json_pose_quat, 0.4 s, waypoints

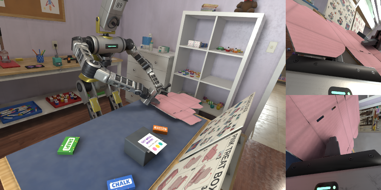R 542 61 33, 29 77 -57, 26 51 82, 0. L 528 270 -10, 84 -54 1, -52 -79 33, 0. Base. Camera 1021 -754 494, -55 73 -41, 76 64 11
{"right": {"position": [0.542, 0.061, 0.033], "rotation": [0.069, 0.184, 0.867, 0.457], "gripper": 0.000}, "left": {"position": [0.528, 0.270, -0.010], "rotation": [0.312, 0.697, -0.085, 0.639], "gripper": 0.000}, "base": [0.000, 0.000, 0.000]}

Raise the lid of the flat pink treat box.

{"right": {"position": [0.540, 0.071, 0.014], "rotation": [0.070, 0.194, 0.867, 0.455]}, "left": {"gripper": 0.005}}
